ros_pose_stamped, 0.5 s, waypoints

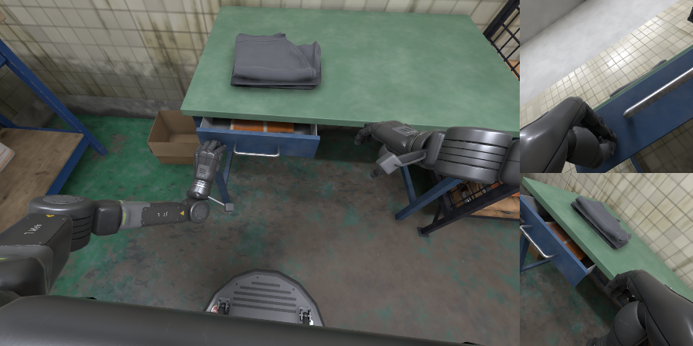R 434 -212 884, 13 4 -99, 94 30 14, 73, tips 15 2 125, 21 90 126, 4 91 125, -12 91 122, -27 92 108. L 545 183 729, 93 -15 -32, -32 5 -95, 0, tips 14 -38 124, 22 -46 124, 5 -46 123, -12 -48 120, -28 -53 110. Base. Head 6 54. Camera 98 7 1324, 52 6 -85, 10 -99 -1
right_pose: {position: {x: 0.4342, y: -0.2123, z: 0.8836}, orientation: {x: 0.590, y: 0.804, z: 0.056, w: 0.040}}
right_gripper: {position: 0.0734}
right_thumb: {thumb_x: 0.0150, thumb_y: 0.0024, thumb_z: 0.1248}
right_index: {index_x: 0.0213, index_y: 0.0904, index_z: 0.1255}
right_middle: {middle_x: 0.0040, middle_y: 0.0911, middle_z: 0.1255}
right_ring: {ring_x: -0.0124, ring_y: 0.0914, ring_z: 0.1220}
right_little: {little_x: -0.0273, little_y: 0.0924, little_z: 0.1081}
left_pose: {position: {x: 0.5449, y: 0.1826, z: 0.7287}, orientation: {x: -0.528, y: 0.619, z: -0.443, w: 0.377}}
left_gripper: {position: 0.0000}
left_thumb: {thumb_x: 0.0136, thumb_y: -0.0377, thumb_z: 0.1237}
left_index: {index_x: 0.0217, index_y: -0.0465, index_z: 0.1243}
left_middle: {middle_x: 0.0046, middle_y: -0.0465, middle_z: 0.1229}
left_ring: {ring_x: -0.0120, ring_y: -0.0481, ring_z: 0.1199}
left_little: {little_x: -0.0275, little_y: -0.0534, little_z: 0.1096}
base: {forward: 0.0000, left: 0.0000, turn_left: 0.000}
head: {pan: 0.100, tilt: 0.948}

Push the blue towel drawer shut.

right_pose: {position: {x: 0.4348, y: -0.2124, z: 0.8833}, orientation: {x: 0.590, y: 0.805, z: 0.055, w: 0.039}}
right_thumb: {thumb_x: 0.0151, thumb_y: 0.0025, thumb_z: 0.1248}
right_index: {index_x: 0.0213, index_y: 0.0906, index_z: 0.1255}
right_middle: {middle_x: 0.0040, middle_y: 0.0913, middle_z: 0.1255}
right_ring: {ring_x: -0.0124, ring_y: 0.0916, ring_z: 0.1220}
right_little: {little_x: -0.0273, little_y: 0.0930, little_z: 0.1081}
left_pose: {position: {x: 0.5738, y: 0.1812, z: 0.7285}, orientation: {x: -0.528, y: 0.620, z: -0.443, w: 0.376}}
left_thumb: {thumb_x: 0.0145, thumb_y: -0.0416, thumb_z: 0.1227}
left_index: {index_x: 0.0226, index_y: -0.0511, index_z: 0.1253}
left_middle: {middle_x: 0.0039, middle_y: -0.0491, middle_z: 0.1243}
left_ring: {ring_x: -0.0130, ring_y: -0.0516, ring_z: 0.1217}
left_little: {little_x: -0.0275, little_y: -0.0533, little_z: 0.1096}
